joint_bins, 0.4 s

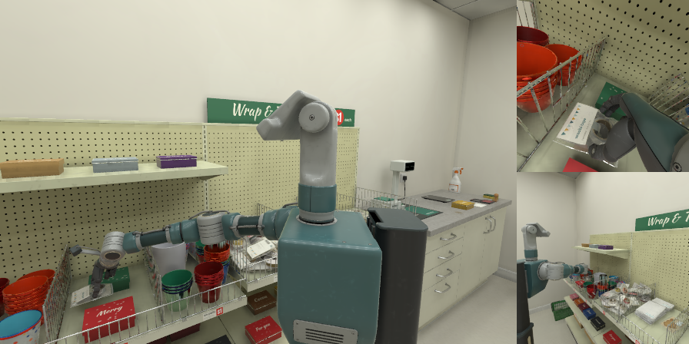R joints 79 16 -88 39 49 -57 87, 812 -154 81, 20 20 -96, 71 -70 0, 61, tips 15 8 124, 24 84 125, 6 83 125, -10 41 60, -21 40 55. Torso joints 728. Camera 49 501 616, 24 -96 -14, -97 -24 0

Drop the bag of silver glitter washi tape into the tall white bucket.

147 170 122 200 120 97 100 123 128 128 128 128 128 128 128 128 128 128 128 128 128 128 128 128
